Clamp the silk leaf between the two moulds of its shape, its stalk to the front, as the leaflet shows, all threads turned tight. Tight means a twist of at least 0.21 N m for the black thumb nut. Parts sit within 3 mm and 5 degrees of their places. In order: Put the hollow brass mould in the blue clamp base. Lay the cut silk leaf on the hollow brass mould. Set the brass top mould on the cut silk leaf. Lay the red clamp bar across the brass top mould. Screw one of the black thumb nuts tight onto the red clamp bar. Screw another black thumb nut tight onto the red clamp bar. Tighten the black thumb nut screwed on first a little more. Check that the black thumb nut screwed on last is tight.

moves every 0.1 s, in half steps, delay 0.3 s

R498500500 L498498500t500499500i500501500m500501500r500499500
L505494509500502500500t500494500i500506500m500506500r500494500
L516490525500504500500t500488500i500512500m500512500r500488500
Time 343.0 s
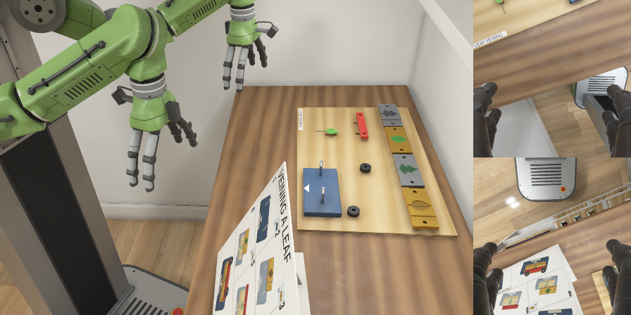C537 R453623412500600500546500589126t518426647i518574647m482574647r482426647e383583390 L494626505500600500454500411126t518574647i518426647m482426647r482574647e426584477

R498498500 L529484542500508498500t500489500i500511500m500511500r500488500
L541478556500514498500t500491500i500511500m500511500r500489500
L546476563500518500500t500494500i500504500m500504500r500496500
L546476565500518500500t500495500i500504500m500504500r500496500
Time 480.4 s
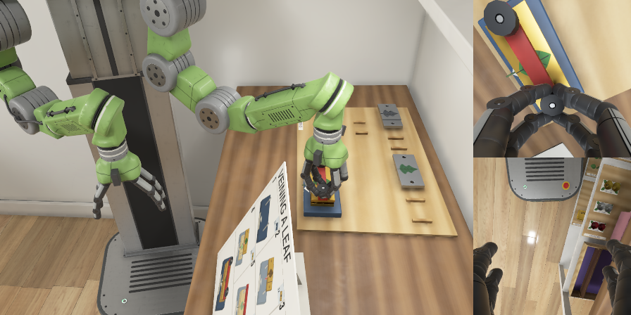C537 R423667428500600500599500512126t518426647i518574647m482574647r482426647e365626473 L537671438500600500575500434000t519507645i518492645m482494645r482507645e476636478

L499496501499564499500
L499494501500536500500
Lt499492496i500514493m500512494r500487493
Lt499493497i500512495m500510495r500489495
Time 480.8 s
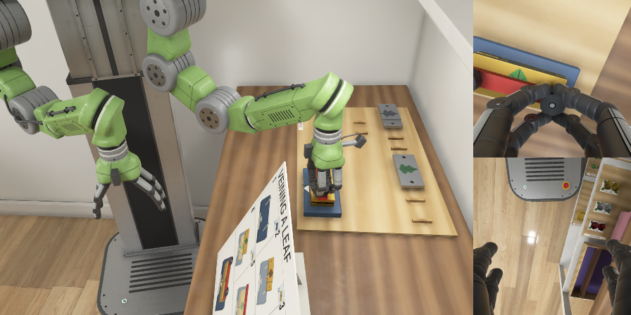C537 R423667428500600500599500512126t518426647i518574647m482574647r482426647e365626473 L537671438500600500509500400000t519507645i518492645m482494645r482507645e476637478

hold
Li500513494m500511494r500488494
L499496501500498500500t499499498i500506496m500504497r500495497
L499496501500494500500t499510500i500493499m500491500r500509500
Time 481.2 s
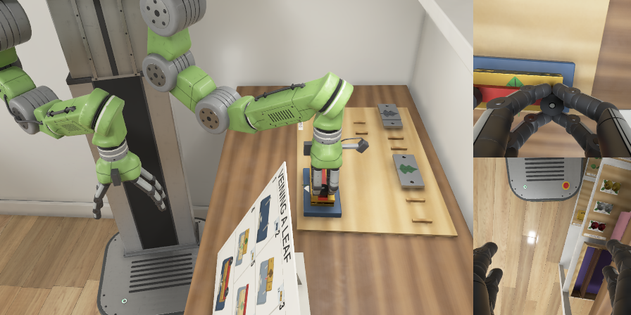C537 R423667428500600500599500512126t518426647i518574647m482574647r482426647e365626473 L537671438500600501493501400001t519508645i518491646m482493645r482507645e476636478

L499496501500492500500t499517501i500484501m500482501r500518501
L499496501499488499500t500517502i500482502m500481502r500519502
L496498501500470500500t500510501m500485501r500514501
L496500501499448501500i500494500m500494500r500505500
L496500501500424500500i500499500m500499500r500501500
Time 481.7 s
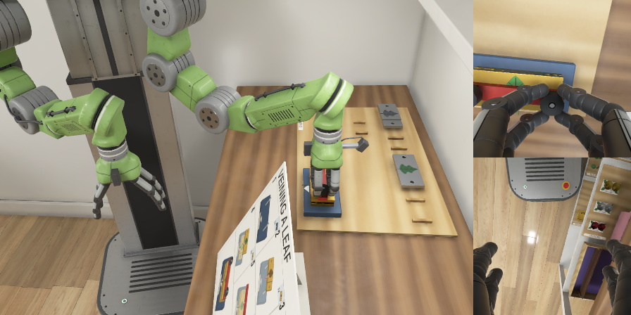C537 R423667428500600500599500512126t518426647i518574647m482574647r482426647e365626473 L537671438500600501497501400015t518517645i518485645m482486645r482514645e477636477

L496498501500404500500
L497496500500398500500
L497498500500396500500
L499498499500396500500
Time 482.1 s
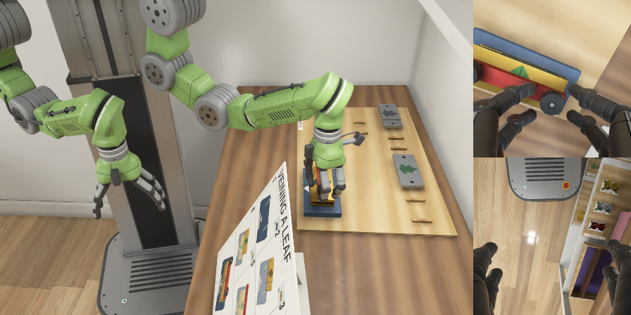C537 R423667428500600500599500512126t518426647i518574647m482574647r482426647e365626473 L536671438500600500542500409038t518527647i518473647m482473646r482527646e476633478

L500498500499396499500
L500498500499394499500
L500498500500394500500
L500498500500396500500
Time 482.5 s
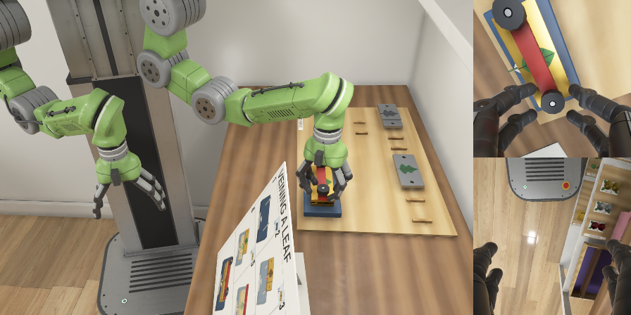C537 R423667428500600500599500512126t518426647i518574647m482574647r482426647e365626473 L536671438500600500590501457037t518527647i518473647m482473646r482527646e475629479

L503498500500396500500e504494499
L504498501500396500500e504500499
L503498503500396500500e504502499
L503496503500394500500e503498500
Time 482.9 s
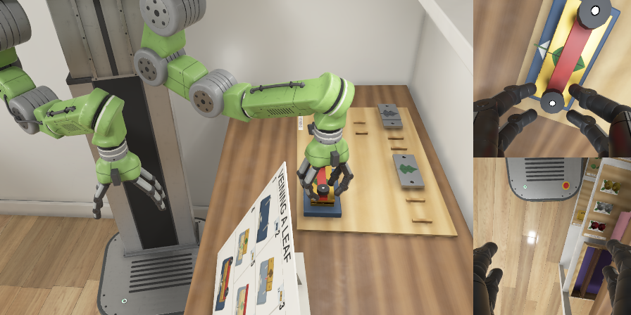C537 R423667428500600500599500512126t518426647i518574647m482574647r482426647e365626473 L537671438500600500594500534037t518527647i518473647m482473646r482527646e474625479

L503498506500394500500e501500501
L503498508499396499500e501500501
L500498508499396499500e500502503
L499498510500394500500e500500503
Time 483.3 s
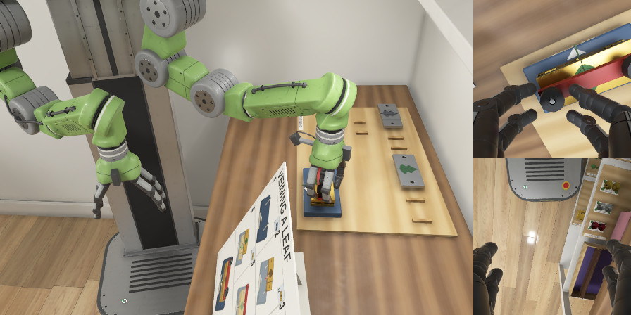C537 R423667428500600500599500512126t518426647i518574647m482574647r482426647e365627473 L538671438500600500542500591037t518527647i518473647m482473646r482527646e475625479

L499498510500396500500e499500504
L496498510500396500500e496500504
L493498510500394500500e494502506
L490498510500394500500e492506506
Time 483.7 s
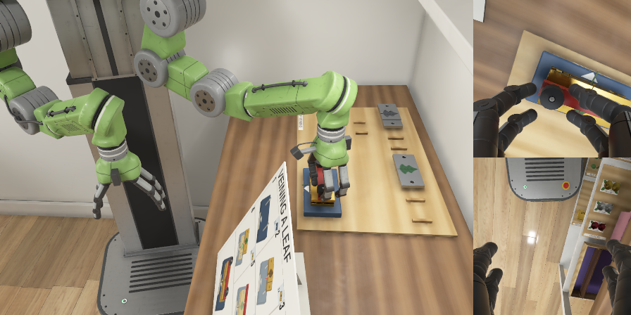C537 R423667428500600500599500512126t518426647i518574647m482574647r482426647e365627473 L539671439500600500465500594037t518527647i518473647m482473646r482527646e475625479

L489498511500396500500e490506507
L489498509500396500500e490502507
Re500498500 L486498506500398500500e489506506
Re500496500 L486498503500414500500e490510504
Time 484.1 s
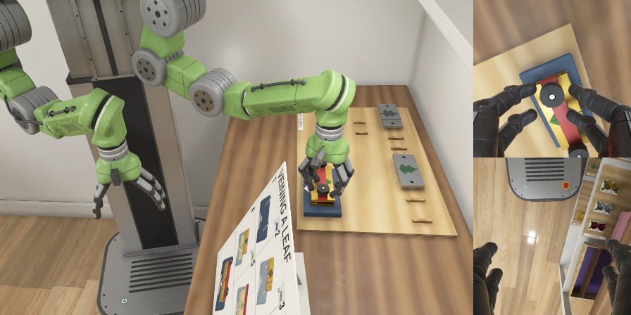C537 R423667428500600500599500512126t518426647i518574647m482574647r482426647e365627473 L538671441500600500409500541037t518527647i518473647m482473646r482527646e474625480

L487498502500436500500e492502503
L492498503500464500500e494496503
Le499498501
hold
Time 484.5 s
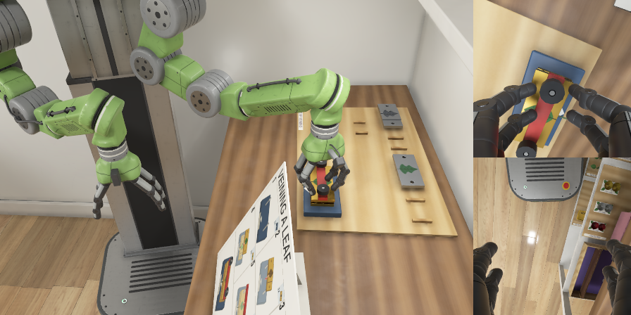C537 R423667428500600500599500512126t518426647i518574647m482574647r482426647e365626473 L535671442500600500404500470037t518527647i518473647m482473646r482527646e472627481

hold
L499500501500498500500t500497500i500503500m500502500r500497500
L499500501500494500500t500495500i500505500m500504500r500495500
Li500505500m500504500
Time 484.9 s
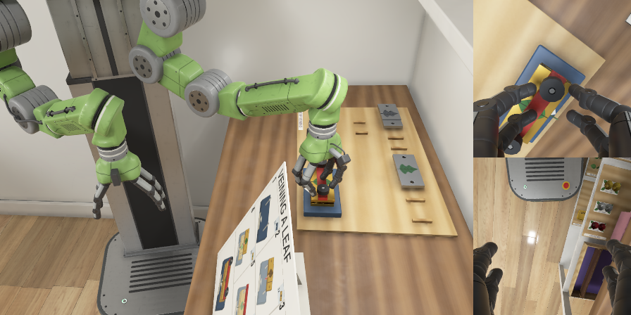C537 R423667428500600500599500512126t518426647i518574647m482574647r482426647e365626473 L535671442500600500410500456037t518527647i518473647m482473646r482527646e471626482

Lt500495500i500505500m500504500r500495500
L497498500t500495500i500505500m500504500r500495500
Lt500501500i500505500m500504500r500495500
Li500500499m500504500r500495500
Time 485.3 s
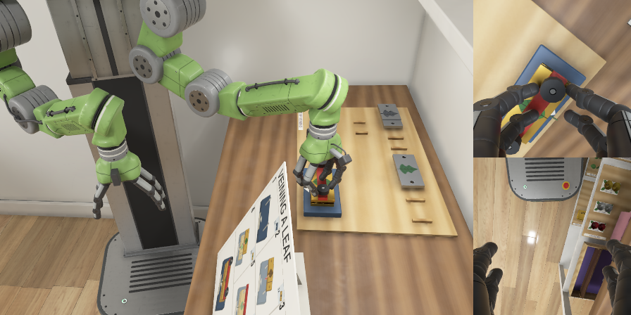C537 R423667428500600500599500512126t518426647i518574647m482574647r482426647e365626473 L535671442500600500412500453029t518523646i518477647m482477646r482523646e471626482

Lt500501499i500500499m500504500r500495500
Lm500504500r500495500
Lm500504500r500495500
Lt500501500m500504500r500495500
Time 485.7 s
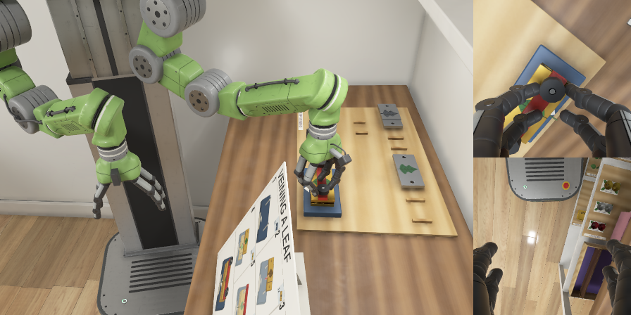C537 R423667428500600500599500512126t518426647i518574647m482574647r482426647e365626473 L535671442500600500412500453028t518523647i518479647m482482646r482517647e471626482

Lm500504500r500495500
Lm500504500r500495500
Lm500504500r500495500
Lm500504500r500495500
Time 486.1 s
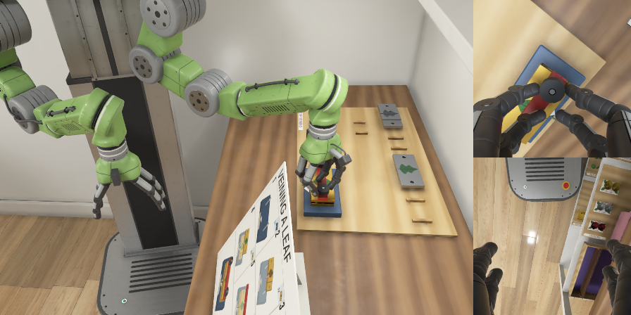C537 R423667428500600500599500512126t518426647i518574647m482574647r482426647e365626473 L535671442500600500412500453028t518522646i518478647m482486646r482512647e471626482

Lm500504500
Lm500504500
Lm500505500
Lt500494499i500510497m500509496r500490495
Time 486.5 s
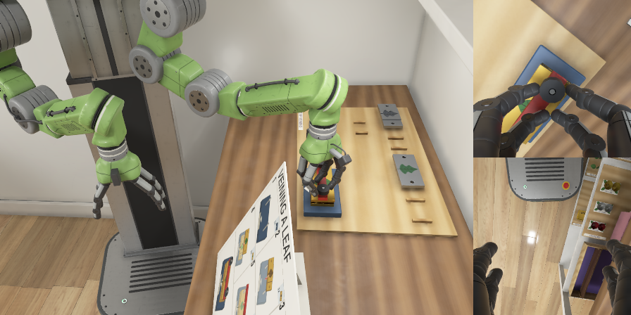C537 R423667428500600500599500512126t518426647i518574647m482574647r482426647e365626473 L535671442500600500412500453029t518523646i518478647m482491647r482505647e471626482

Lt500481493i500528488m500526484r500472483
Lt500471486i500542476m500539470r500459468
Lt500469483i500544471m500541466r500457463
Lt500469483i500545471m500542466r500456463
Li500544472
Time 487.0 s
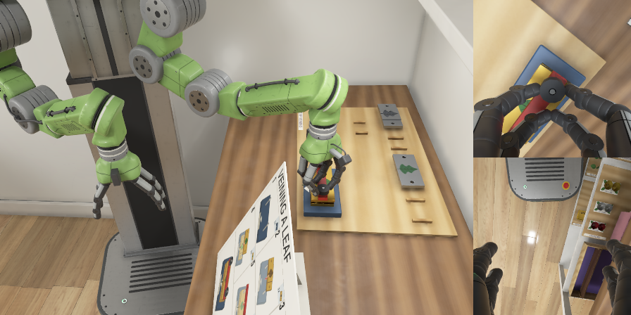C537 R423667428500600500599500512126t518426647i518574647m482574647r482426647e365626473 L535671442500600500412500453024t518520646i518480646m482494646r482504646e471626482

hold
Lt500470484
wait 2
L501496501499524499500
L506496503499550499500
L507496504500566500500
L510496504500576500500
L510496501500580500500
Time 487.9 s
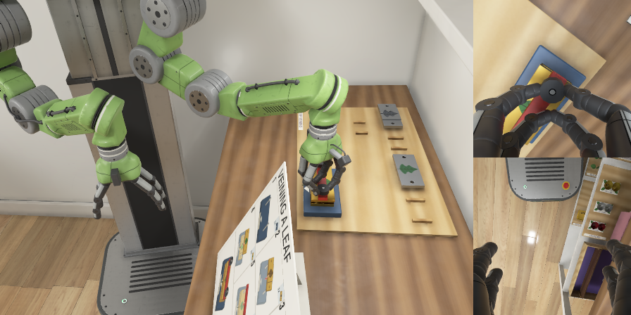C537 R423667428500600500599500512126t518426647i518574647m482574647r482426647e365626473 L535671442500600500409500460022t518519645i518481646m482494645r482503646e471627482

L510496498499580499500
L508496497499580499500e511502494
L510496496500580500500e510496496
L508496494500582500500e511494494
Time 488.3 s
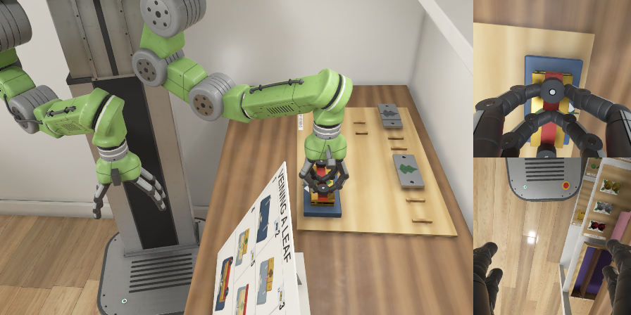C537 R423667428500600500599500512126t518426647i518574647m482574647r482426647e365626473 L537671443500600500401500513022t519519645i518481646m482494645r482503646e473629481

L507496493500580500500
L504496493500570500500
L503496494500558500500e508500494
L500496497499536499500
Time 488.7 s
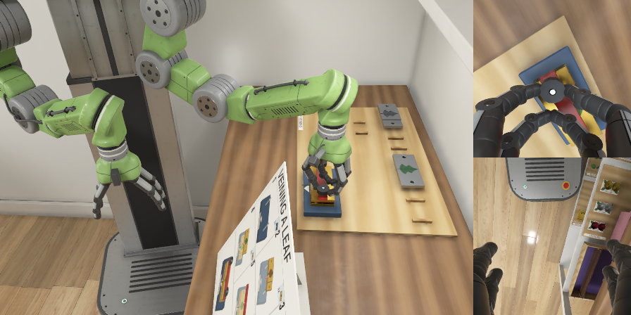C537 R423667428500600500599500512126t518426647i518574647m482574647r482426647e365626473 L540671442500600500426500567022t519519645i518481646m482494645r482503646e476629479

hold
hold
hold
L499496499500524500500
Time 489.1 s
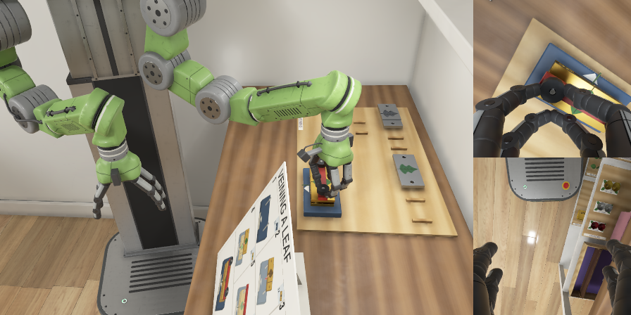C537 R423667428500600500599500512126t518426647i518574647m482574647r482426647e365626474 L541671440500600500460500592022t519519645i518481646m482494645r482503646e477630478

L500496494500542500500
L499496496500532500500
hold
hold
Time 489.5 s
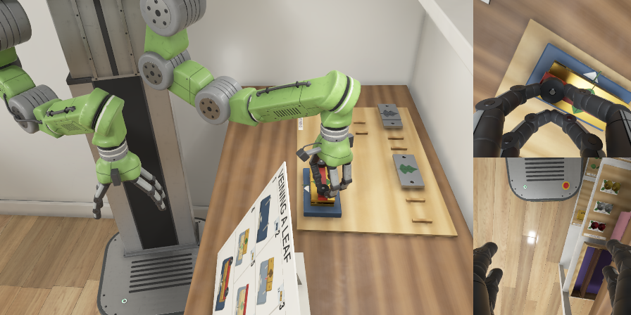C537 R423667428500600500599500512126t518426647i518574647m482574647r482426647e365626474 L541671440501600500467500594022t519519645i518481646m482494645r482503646e477630478

L499496499499522501500e504492496
Re500500500 L499496496499542501500e503488497
L499496496500532500500
L497496500
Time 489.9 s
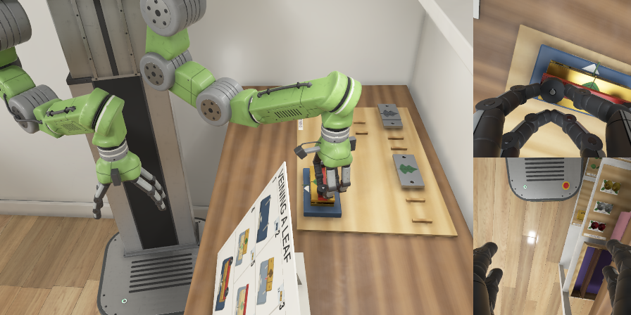C537 R423667428500600500599500512126t518426647i518574647m482574647r482426647e365626474 L541671439501600500480500598022t519519645i518481646m482494645r482503646e478631478

hold
hold
L497496497500522500500
L497496494500542500500
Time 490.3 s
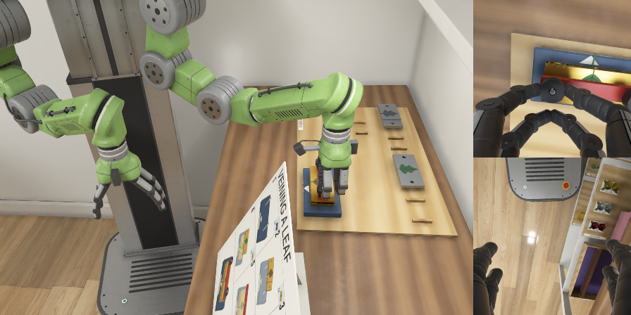C537 R423667428500600500599500512126t518426647i518574647m482574647r482426647e365626474 L541671438500600500501500600022t519519645i518481646m482494645r482503646e478629477

L497496497500532500500
L497496500500512500500
hold
hold
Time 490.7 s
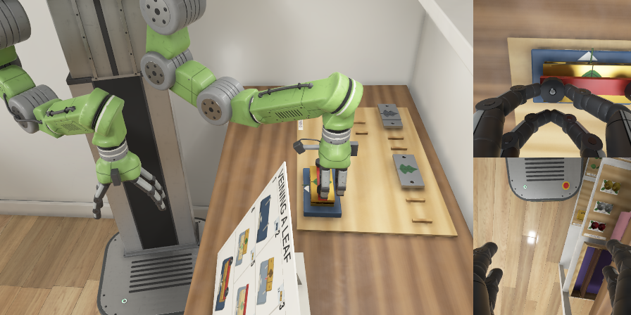C537 R423667428500600500599500512126t518426647i518574647m482574647r482426647e365626474 L541671438500600500516500599022t519519645i518481646m482494645r482503646e478630477

hold
hold
L497494503
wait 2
L496494499500522500500
L496494496500542500500
L497494497500532500500
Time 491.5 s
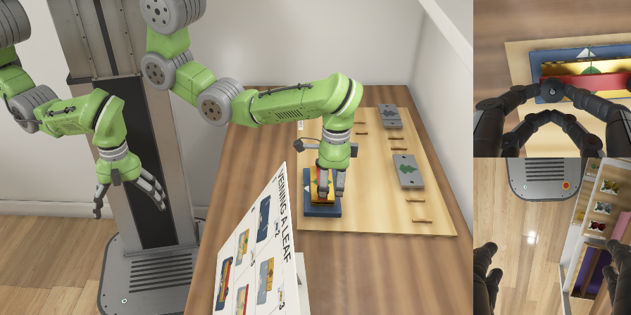C537 R423667428500600500599500512126t518426647i518574647m482574647r482426647e365626474 L541671437500600500521500598022t519519645i518481646m482494645r482503646e478630477

L497494500
hold
hold
hold
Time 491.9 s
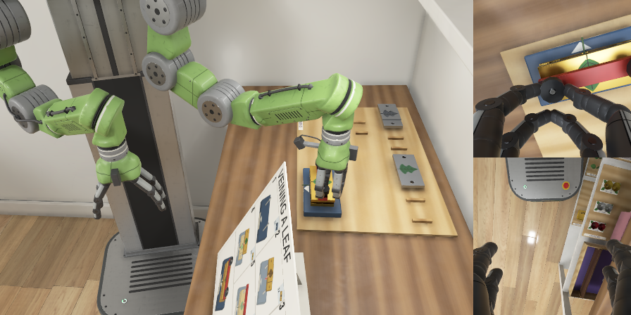C537 R423667428500600500599500512126t518426647i518574647m482574647r482426647e365626474 L541671436500600500540500592022t519519645i518481646m482494645r482503646e478631477

hold
hold
L497492503
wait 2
L496494499500524500500
L494494497500542500500
L496492499501530501500
hold
L497494503500502500500
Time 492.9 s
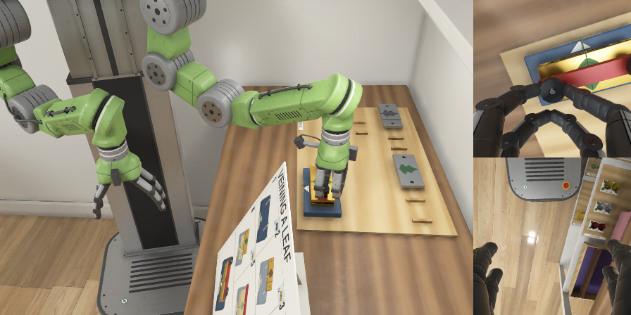C537 R423667428500600500599500512126t518426647i518574647m482574647r482426647e365626474 L541671436500600500546500589022t519519645i518481646m482494645r482503646e478631477

hold
hold
L496494499501522501500
Re501502499 L494494497501538501500e500488497
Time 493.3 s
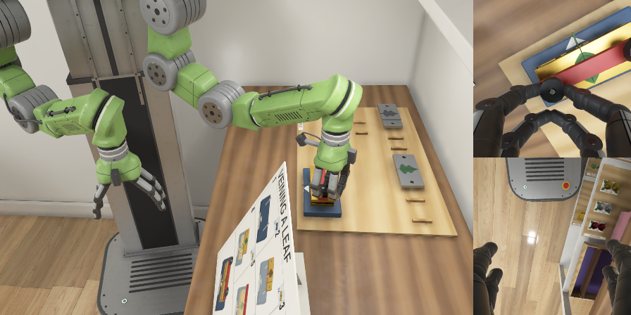C537 R423667428500600500599500512126t518426647i518574647m482574647r482426647e365626474 L540671436500600500557500582022t519519645i518481646m482494645r482503646e479632476

L494492500500528500500
L496492501
hold
hold
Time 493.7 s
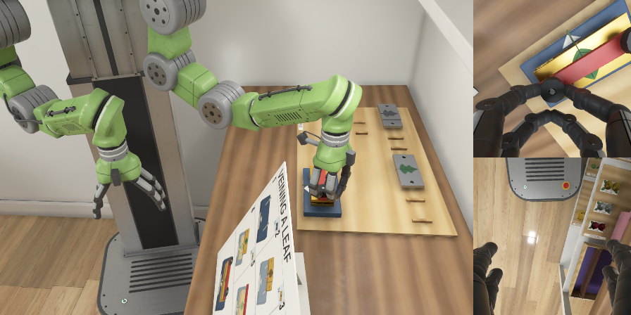C537 R423667428500600500599500512126t518426647i518574647m482574647r482426647e365626474 L540671435500600500568500574022t519519645i518481646m482494645r482503646e479631476

L494494500500522500500i501545471
L493494499500538500500
L494492500501528501500
Le497480500
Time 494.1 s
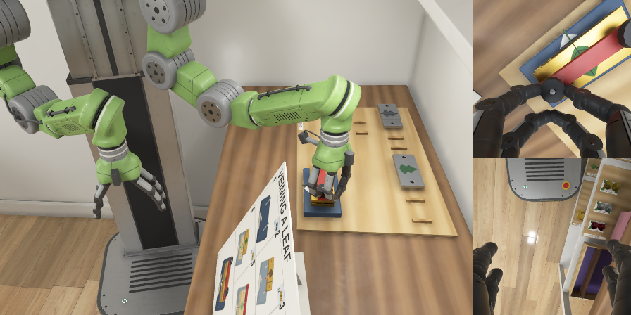C537 R423667428500600500599500512126t518426647i518574647m482574647r482426647e365626474 L540671435500600500571500571022t519519645i518481646m482494645r482503646e478631476

Le496480501
hold
hold
L496494501500520500500
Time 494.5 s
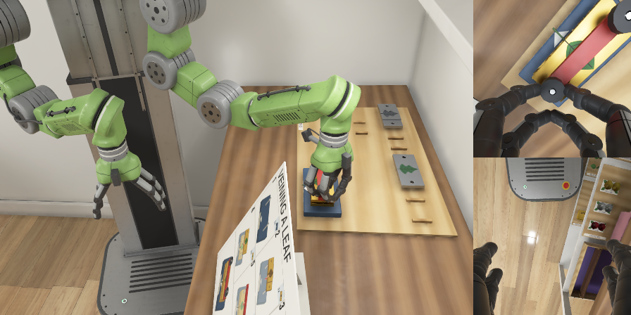C537 R423667428500600500599500512126t518426647i518574647m482574647r482426647e365626474 L539671435500600500582500557022t519519645i518481646m482494645r482503646e478631476

L494494500500534500500
L494492500500526500500
hold
hold
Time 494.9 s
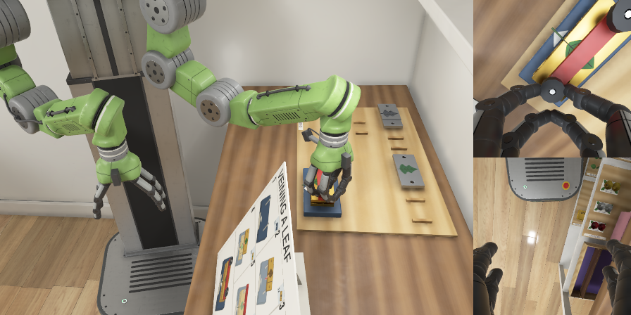C537 R423667428500600500599500512126t518426647i518574647m482574647r482426647e365626474 L539671434500600500585500552022t519519645i518481646m482494645r482503646e478630476

L496494501501516499500
L493494501501530499500
L494492503501524501500i501545471
L497494503i501545471
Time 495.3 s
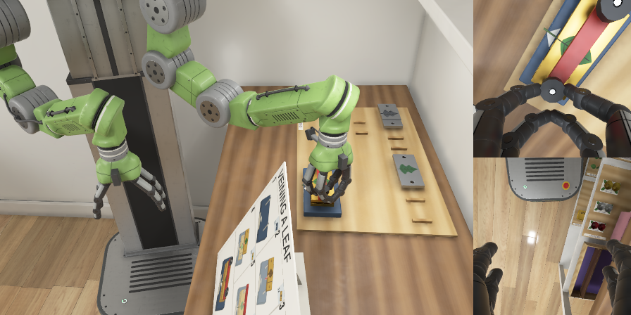C537 R423667428500600500599500512126t518426647i518574647m482574647r482426647e365626474 L539671434500600499591500542022t519519645i518481646m482494645r482503646e477631476

Li501545471
Li501545471e496484501
Li502545471
Li502545471
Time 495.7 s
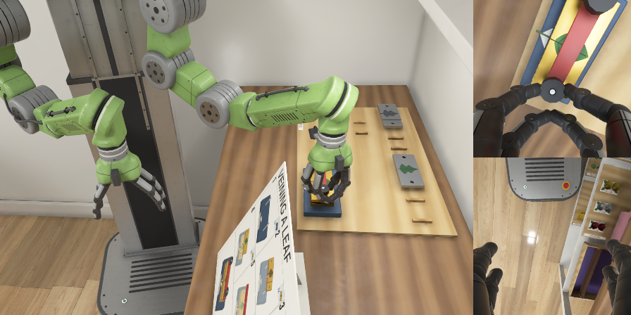C537 R423667428500600500599500512126t518426647i518574647m482574647r482426647e365626474 L538671434500600500596500530022t519519645i518481646m482494645r482503646e477631476

L497492503501504499500i502545471
L496492501501516499500i502545471
L494494503500526500500i502545471
L494492503500520500500i502545471
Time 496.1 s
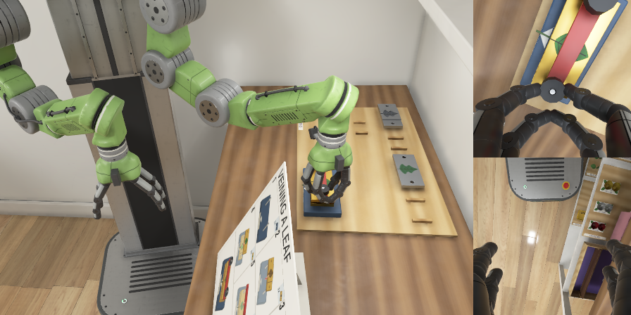C537 R423667428500600500599500512126t518426647i518574647m482574647r482426647e365626474 L538671434500600500595500530022t519519645i518481646m482494645r482503646e477630476

Li502545471
Li502545471e501482499
Li502545471
Li502545471
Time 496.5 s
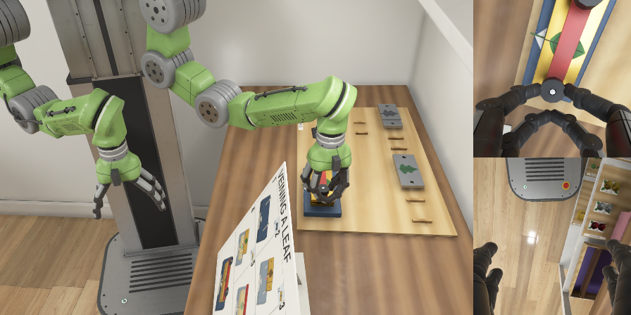C537 R423667428500600500599500512126t518426647i518574647m482574647r482426647e365626474 L537671434500600499598500518022t519519645i518481646m482494645r482503646e477631476

L497494503500504500500i502545471
L496494501500514500500i502545471
L494492503500524500500i502545471
L496494501501518499500i502545471
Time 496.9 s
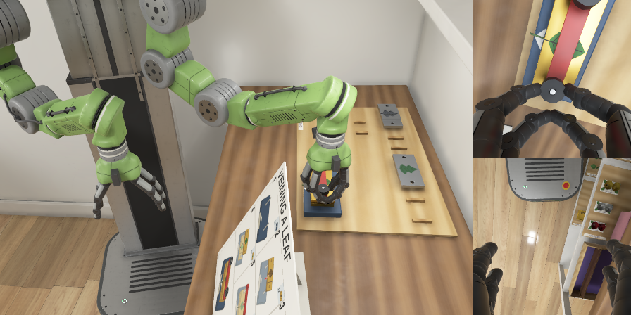C537 R423667428500600500599500512126t518426647i518574647m482574647r482426647e365626474 L537671434500600500598500517022t519519645i518481646m482494645r482503646e477630477

L497494503i502545471
Li502545471e501482499
L497494503501502501500i502545471
Li503545471
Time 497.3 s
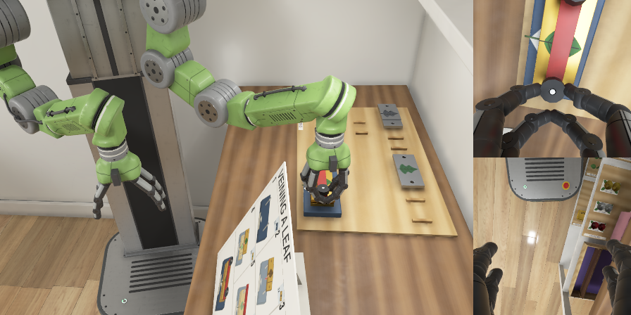C537 R423667428500600500599500512126t518426647i518574647m482574647r482426647e365626474 L537671434500600499600500506022t519519645i518481646m482494645r482503646e476631477

Li503545471
L497492503500504500500i503545471
L497492503500514500500i503545471
L494494503501520499500i503545471
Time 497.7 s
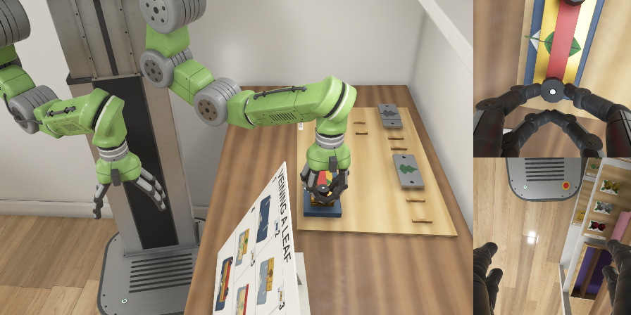C537 R423667428500600500599500512126t518426647i518574647m482574647r482426647e365626473 L537671434500600500600500506022t519519645i518481646m482494645r482503646e476630477

L494494503501516499500i503545471
Li503545471
Li503545471
Li503545471
